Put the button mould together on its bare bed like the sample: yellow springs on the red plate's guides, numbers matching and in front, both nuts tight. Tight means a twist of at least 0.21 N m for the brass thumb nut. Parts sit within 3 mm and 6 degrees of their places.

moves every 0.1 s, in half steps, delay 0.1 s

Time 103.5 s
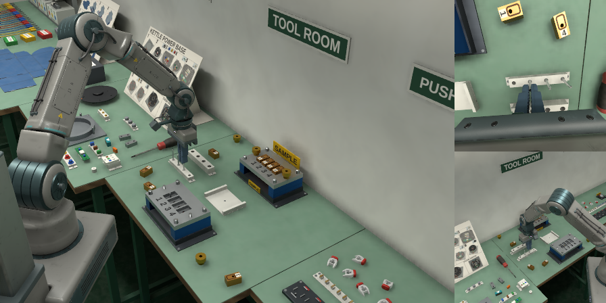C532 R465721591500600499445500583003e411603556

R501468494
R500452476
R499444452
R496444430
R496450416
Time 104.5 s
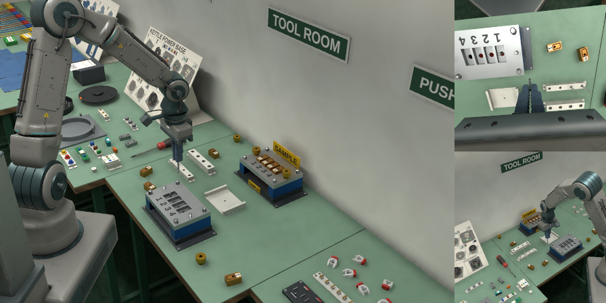C532 R464699557500600500445500583003e406581527

R497488403
R498504412
R498520426497500499500
R500526454
R499524481
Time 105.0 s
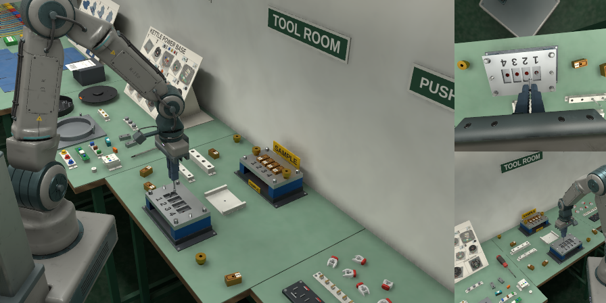C532 R463700536500600499445500583003e407578517

R499514496
hold
R500500500
R500500500
hold
R500502500
R500504500
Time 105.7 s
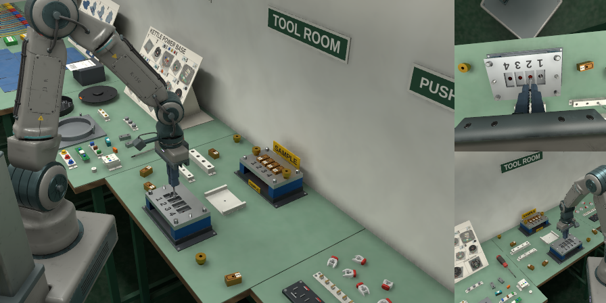C532 R463702535500600499445501583003e407578518

R500512500
R499518498
R499526498
R500532500e516514528
R500536500e519516528
